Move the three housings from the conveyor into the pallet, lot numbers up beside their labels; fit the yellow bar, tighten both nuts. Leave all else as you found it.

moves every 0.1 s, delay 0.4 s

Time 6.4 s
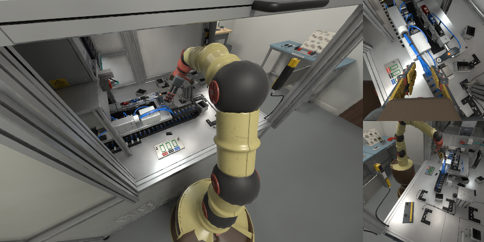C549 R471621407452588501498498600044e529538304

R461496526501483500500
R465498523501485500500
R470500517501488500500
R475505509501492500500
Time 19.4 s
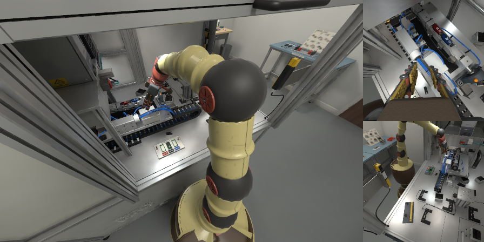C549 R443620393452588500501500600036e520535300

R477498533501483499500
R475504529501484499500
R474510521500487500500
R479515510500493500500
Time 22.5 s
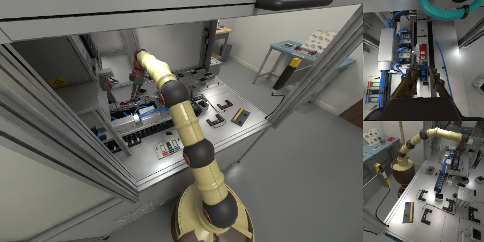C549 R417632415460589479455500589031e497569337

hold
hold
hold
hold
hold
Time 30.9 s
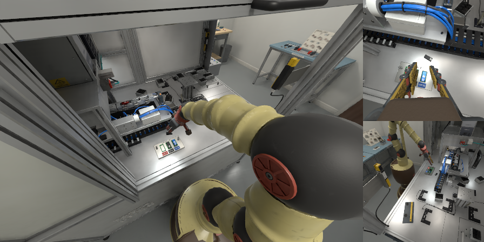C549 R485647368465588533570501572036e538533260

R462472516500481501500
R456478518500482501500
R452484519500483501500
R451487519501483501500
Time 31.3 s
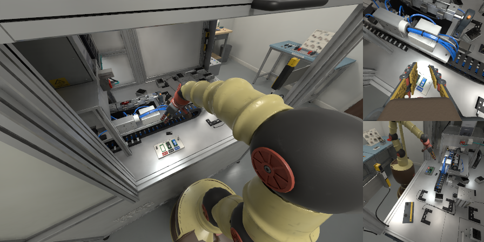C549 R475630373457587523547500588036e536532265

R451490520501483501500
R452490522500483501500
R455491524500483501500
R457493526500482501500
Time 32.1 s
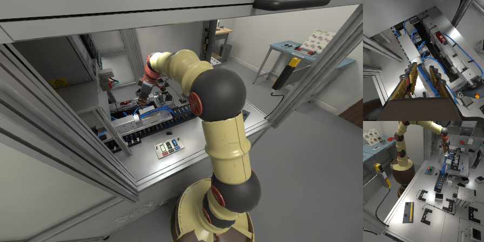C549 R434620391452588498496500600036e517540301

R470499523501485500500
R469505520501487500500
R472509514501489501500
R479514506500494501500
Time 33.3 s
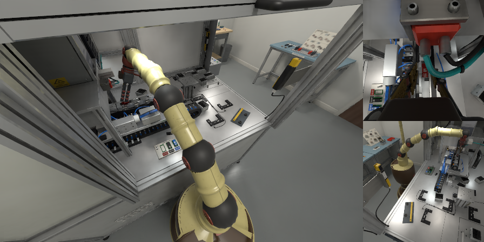C549 R405625408460589479454500589036e491571335

hold
hold
hold
hold
hold
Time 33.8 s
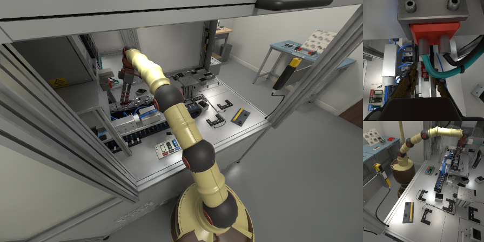C549 R405625409459589479454500589036e491571335

hold
R502498498
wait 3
R499505499500500500495
R496511498
R496513498
R498509498
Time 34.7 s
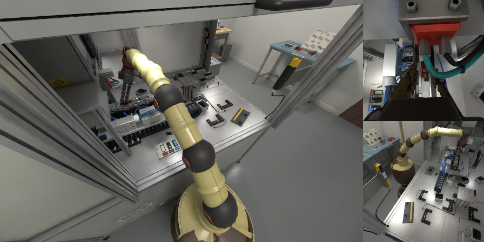C549 R405625408459589479454500589036e491571335

R501505498
R502502498
hold
R501500499
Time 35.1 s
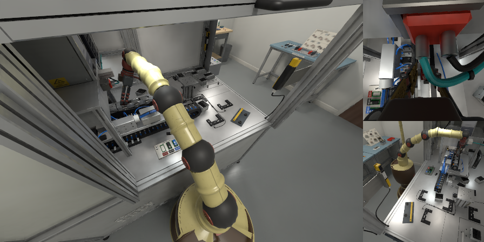C549 R403630408460589479454501589033e490573335

R501499499501500500469
hold
hold
hold
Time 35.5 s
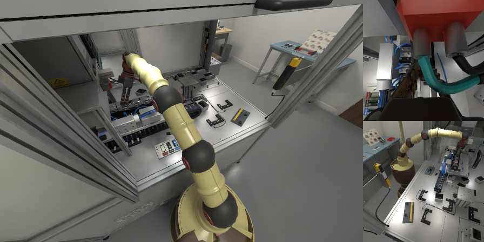C549 R403632408460589479455500589031e490573335

hold
hold
hold
hold
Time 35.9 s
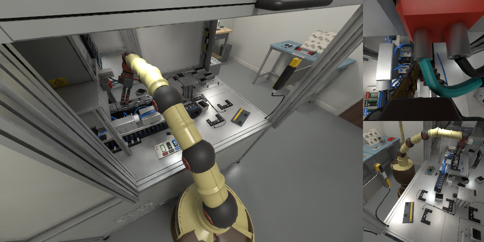C549 R403632408460589480454500589024e490572334

hold
hold
R503493499
R504487500
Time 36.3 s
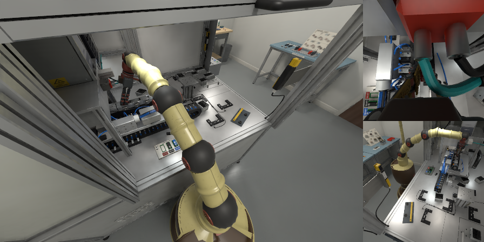C549 R403632408460589480455500589019e490572334

R509480501
R516476499499501500500
R525473492499505501500
R533474483500510501500
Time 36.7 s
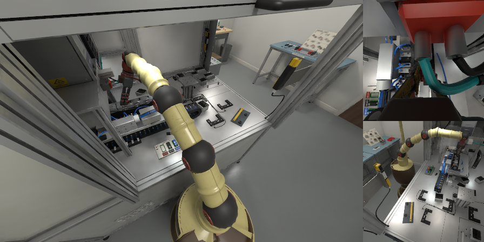C549 R403629408460589480454499589019e490572334

R534483475500514501500
R530493470500515501500
R527502469500517501500
R527503468499518501500
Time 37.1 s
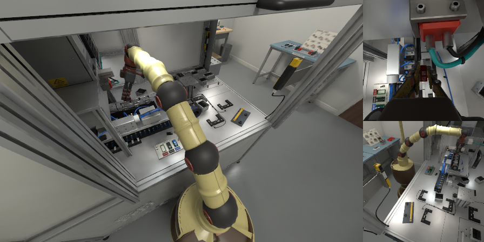C549 R413620405457589482462500592019e499560326

R531502467499518501500
R534501467500518500500
R536503467500518500500
R537505467499518500500
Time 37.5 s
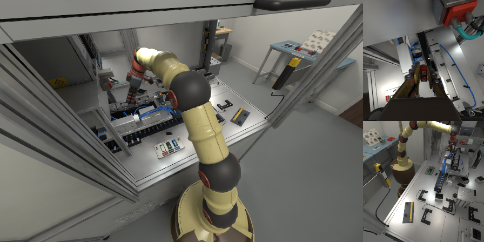C549 R425620391451587496490499599019e511544307

R539507468499518500500
R541509468499518499500
R540513470499518499500
R537516472499519499500
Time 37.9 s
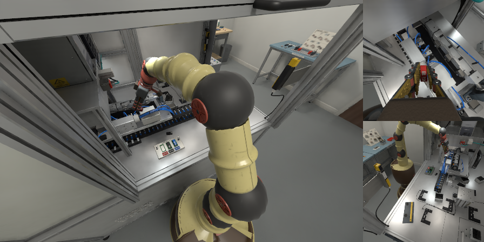C549 R440622377450586510518500598019e524535285

R532521476499519499500
R527525479499518498500
R521531483499518498500
R517534485499518499500
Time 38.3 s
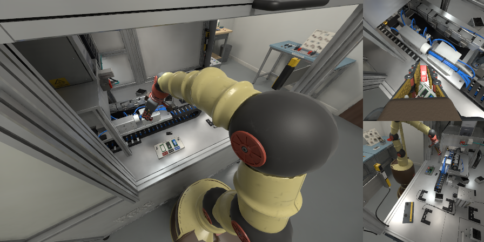C549 R454628366454586521542500591019e535532266

R513538488499519499500
R509540490499519498500e493499511
R506542492499518498500e487500517
R505542493499518499500e486505519
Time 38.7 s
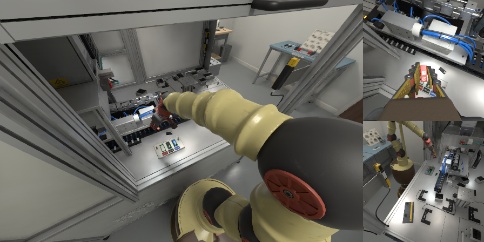C549 R464644358464587533568501574019e539533259

R505545493499516500500
R505545494499513500500
R504538496499508500500
R503528498
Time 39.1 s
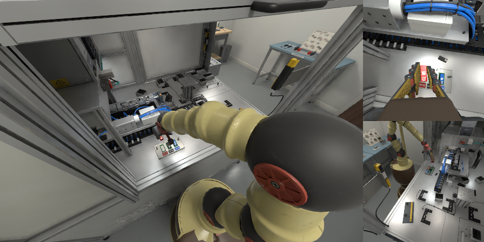C549 R466661355474589539583500555019e535534265

R502516499
R502509500
hold
R501500500
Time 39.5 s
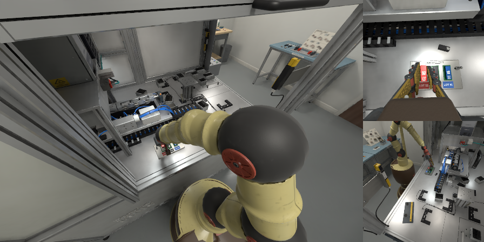C549 R467678354480589540589500545019e529540271

hold
R501499499
hold
hold
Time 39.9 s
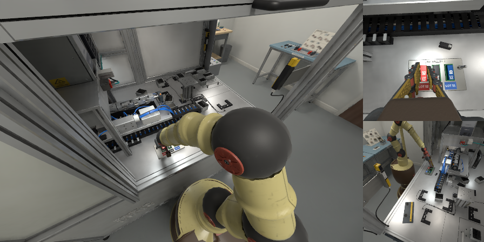C549 R467681354480589540589500545019e528542273

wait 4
R501498500
hold
hold
R501504500501501500500
R500510499
R500510498
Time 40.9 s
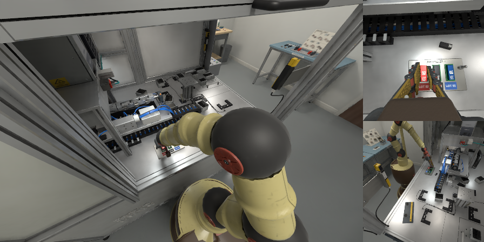C549 R467681354480589540589500545019e528542273

R501505499
hold
hold
hold
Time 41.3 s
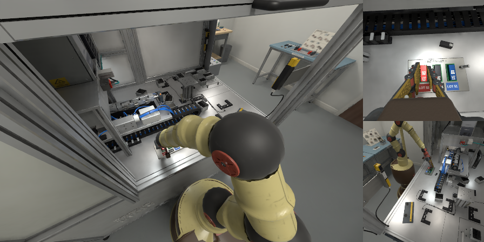C549 R467685354480589541590500544019e527545273

R501499500500500500510
R501499500500500500508
hold
hold
hold
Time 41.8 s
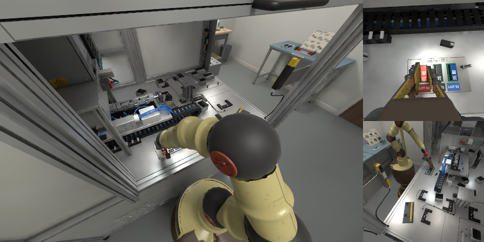C549 R467685354480589541590500544019e527545273

hold
hold
hold
R501485499
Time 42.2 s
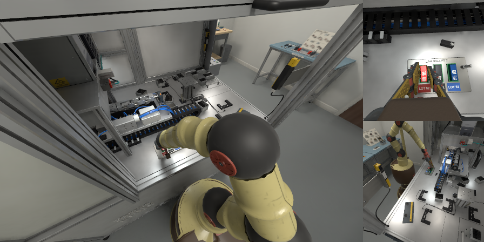C549 R467685354480589541590500544027e527545273

R503472500500500500540
R513465505500502501540
R525466510500505501540
R538476517500508501540
R548488521500510501540
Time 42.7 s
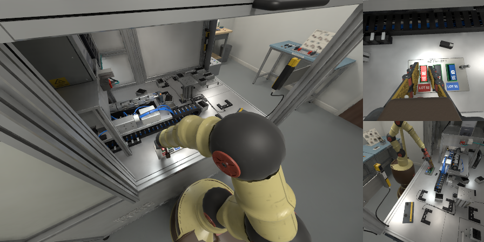C549 R467679354480589541590500544027e529542271

R552495523500511501540
R553495523500511500540
R553494523500512500540
R554495522500512500500
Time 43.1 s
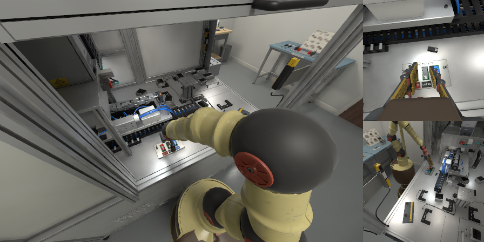C549 R481670361482588543594502535041e534536267

R554495523500511500500
R554495523501511500500
R555496524501512500500
R555497523500512500500
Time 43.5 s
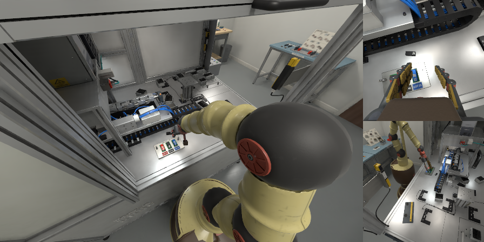C549 R503668370488588545598504519077e535534268

R555497523500512499500
R555498522501512499500
R554498522501512499500
R554499522500512499500
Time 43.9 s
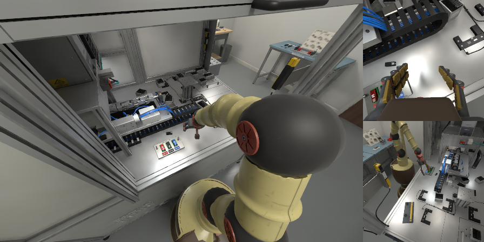C549 R525667381494588546600505503090e536534273

R554499522499512499500
R554499522499512499500
R554499522499512499500
R554500522498512499500
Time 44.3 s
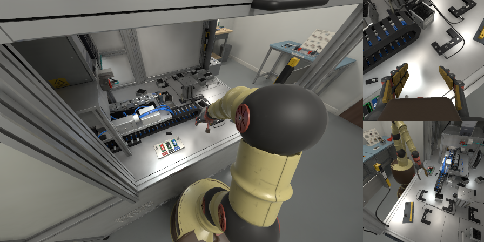C549 R550667392502588547599506484090e539536281

R553500522498512499500
R552500521497512499500
R552501521497512500500
R553501521497512500500
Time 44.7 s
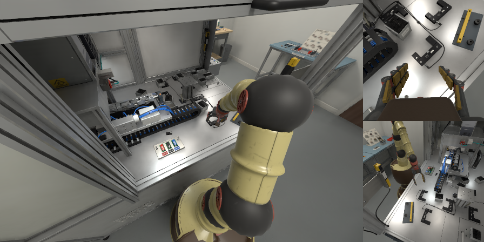C549 R569667401509590543595505470090e545538292

R552501521496511500500
R551501521495511500500
R551502522495512500500
R550504522495512501500
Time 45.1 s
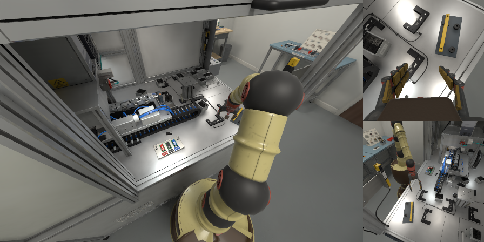C549 R594669411515592535588504452090e553543304

R544510525496509500500
R535517527498507500500
R521519523499504499500
R511515517
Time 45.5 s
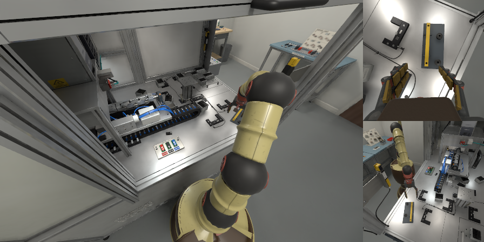C549 R613670420517595526580502440090e564552318

R503509509501500499500
R501504504
hold
R500500499
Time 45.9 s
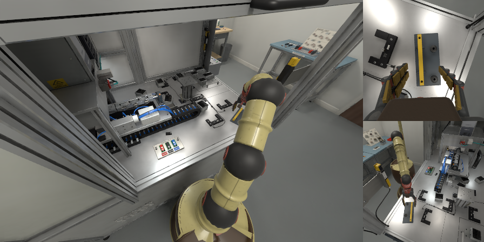C549 R623678430519596521576500435090e570563329

hold
hold
hold
hold
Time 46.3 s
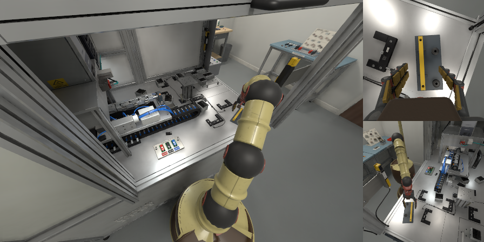C549 R624680431519596522576500435090e571565331

R499497499
R498497498
hold
hold
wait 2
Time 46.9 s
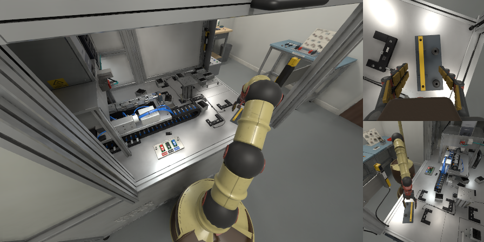C549 R624680431519596522576500435090e571565331

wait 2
R500500501500500500460
R502502502500500500460
R502503503500500500460
R503503504
R502502504
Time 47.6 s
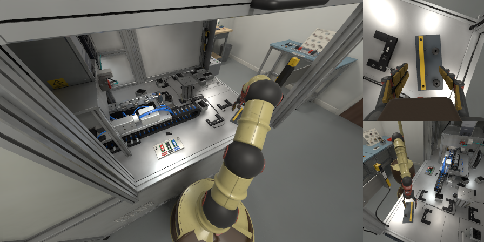C549 R624680432519596522576500435090e571565331

R502503503500499500460
R502503503500499500460
R503502503501500500460
R502502503501500499460
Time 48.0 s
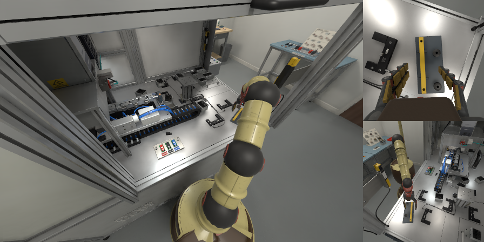C549 R625683434519596522576500435078e572567333

R502503503500499499468
R502504503
R502504503
R501506501
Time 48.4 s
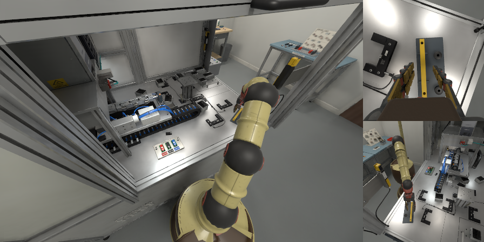C549 R626685436519596522576500435043e573570335

R500507499
R499507498
R499505498
hold
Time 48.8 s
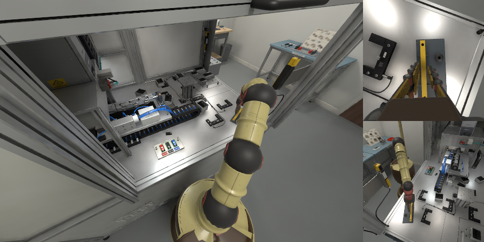C549 R627687437519596522577500436024e574572337

hold
R500498499500500500476
hold
hold
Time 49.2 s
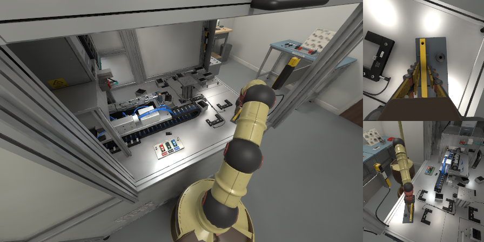C549 R627690437519596522577500436024e574573337

hold
hold
hold
hold
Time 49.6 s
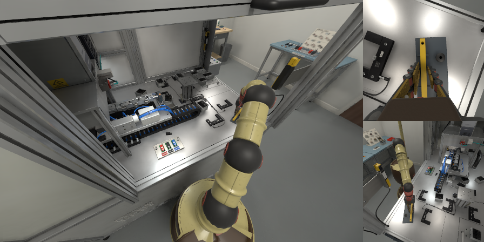C549 R627690437519596522577500436024e574574338

hold
hold
hold
R499487498
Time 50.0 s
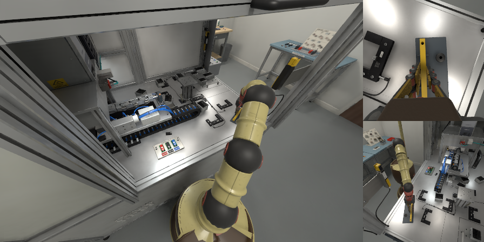C549 R627690437519596522577500436015e574574338

R498476496
R492466489
R485464480501500501500
R475464475502501501500
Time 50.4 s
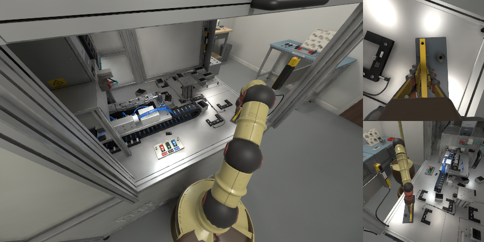C549 R627688436519596522577500436015e574573337

R466470472503502502500
R458481474505502503500
R453490476507502503500
R451495477507503504500
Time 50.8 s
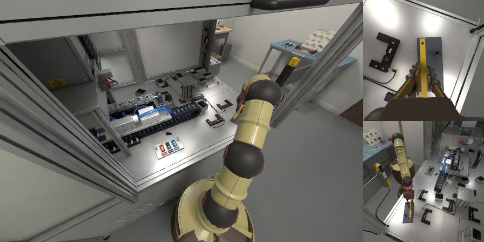C549 R619673429519595525576502435015e568561328

R450494477507503504500
R451494476506503505500
R450495476506502505500
R451495477505502505500
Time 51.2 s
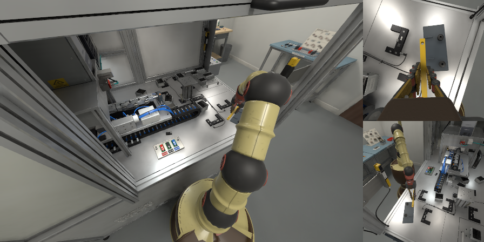C549 R602670420516593533574511433015e558549314

R451495477504503505500
R451496476504503506500
R450496476503502506500
R450496477502502506500
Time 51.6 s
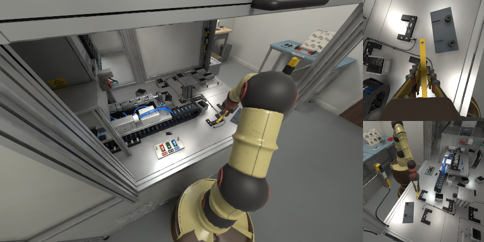C549 R581668411513590541570521432015e549542301

R450497477501502507500
R451498477501502507500
R451498476500503506500
R451499476498503504500
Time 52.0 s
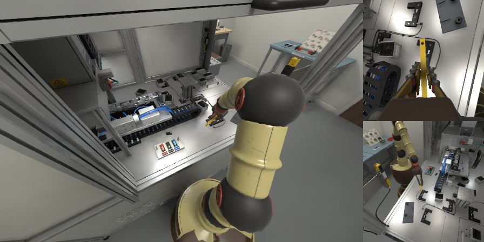C549 R559667401508589545565530430015e542538290

R450499477497503503500
R450499477496504501500
R451500476494504500500
R452500477493504499500
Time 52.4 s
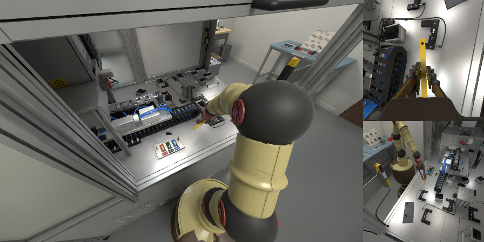C549 R536667390503589545559535427015e537536281

R452501477493505497500
R452501477492505496500
R452501477490505495500
R452502477489506494500
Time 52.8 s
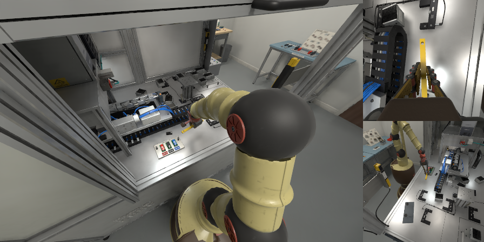C549 R517667381507592538554529421015e533536277

R453503478490506493500
R455506479491505494500
R460510480492504495500
R471513485495503497500
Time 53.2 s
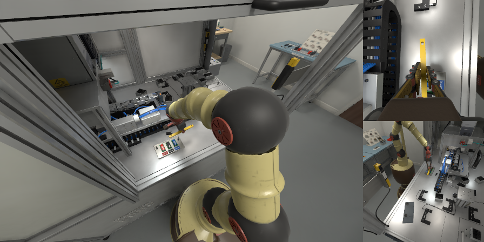C549 R496668371517595525549514414015e526538282

R483514491
R492510495499500501500
R496505497
hold
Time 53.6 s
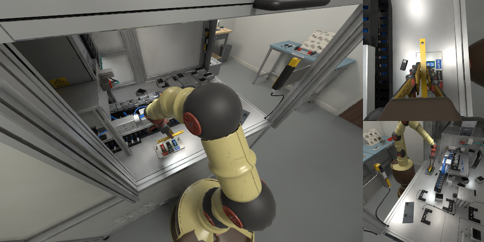C549 R479674362527595514544500410015e515542290

R500499499
hold
hold
hold
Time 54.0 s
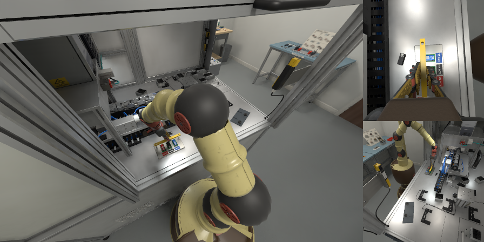C549 R477676361526596513544500410015e512543291

hold
R502499500
R503499501
hold
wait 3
